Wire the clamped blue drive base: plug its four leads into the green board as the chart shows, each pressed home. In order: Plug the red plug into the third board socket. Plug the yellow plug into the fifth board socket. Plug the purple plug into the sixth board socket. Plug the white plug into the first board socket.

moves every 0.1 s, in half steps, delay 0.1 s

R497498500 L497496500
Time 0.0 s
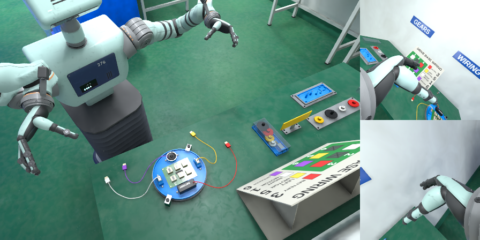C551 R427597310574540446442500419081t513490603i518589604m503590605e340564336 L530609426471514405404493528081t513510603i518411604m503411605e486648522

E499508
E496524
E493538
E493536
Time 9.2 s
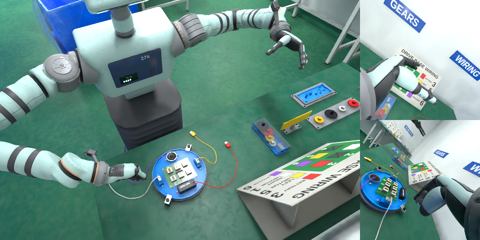C551 R462656320541591503591459507000t518537568i515539604m505536562e354606330 L573603387446513417416493554081t513510603i518411604m503411605e556629499

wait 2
Lm500501500
Li498500500m500513500
Li497500500m500540488
Li496500500m501547471
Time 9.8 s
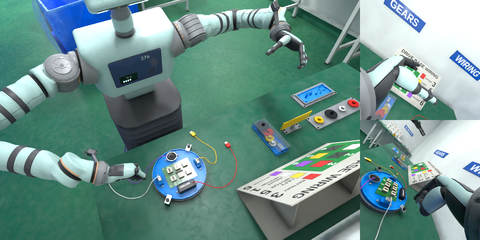C551 R462656320541591503591459507000t518537568i515539604m505536562e354606330 L573603387446513417416493554079t513510603i516411604m503427604e556629499

Li497500500m502536460
Lm502516468
Li499500500
hold
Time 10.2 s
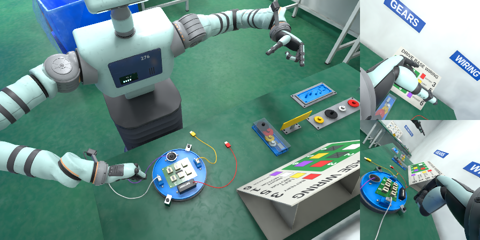C551 R462656320541591503591459507000t518537568i515539604m505536562e354606330 L573603387446513417416493554061t513511603i513411604m505463564e556629499

hold
hold
L505498498496498498500
L518498490492494498500
L531496481487490499500
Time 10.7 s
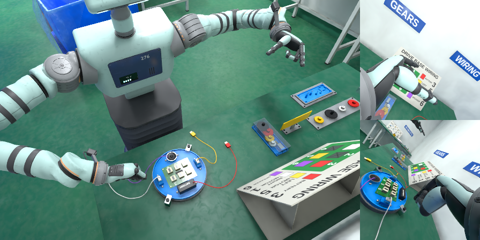C551 R462656320541591503591459507000t518537568i515539604m505536562e354606330 L574603386447512416415494553061t513510603i513411604m505463562e557630498

L541496473481488498500
L546500466476488495500e519536463
L548502458471486491500e522542453
L544504447468486488500e525538445
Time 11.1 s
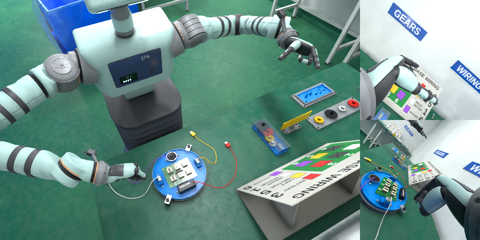C551 R462656320541591503591459507000t518537568i515539604m505536562e354606330 L584603379454500411411504546061t513511603i513411604m505463562e561636490

L533506438468490483500e527534436
L515508428466496478500e530534426
L489510418465502471500e528534414
L459514411466510463500e528532405
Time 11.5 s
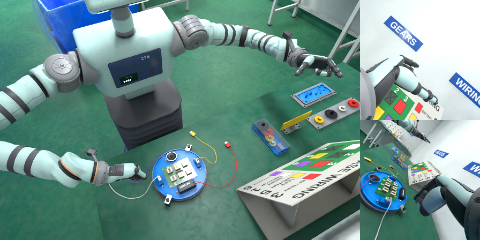C551 R462656320541591503591459507000t518537568i515539604m505536562e354606330 L589604363457483411412528538061t513511603i513411604m505463562e568642474

L424518406470522455500e526522400
L392526409472532450500e525508397
L361540419475546444500e523492396
L342558437482558439500e521480397
